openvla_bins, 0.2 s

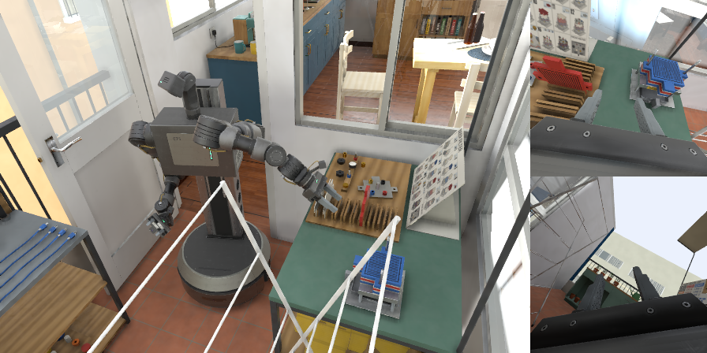R -500 234 1675, 3 4 -100, -66 -75 -5, 50. L 253 95 1339, 78 62 8, -37 57 -73, 58. Base. Camera 1862, -6 -80 -59

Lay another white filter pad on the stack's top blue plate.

128 128 128 128 128 128 116 127 113 147 139 110 151 134 128 128 128
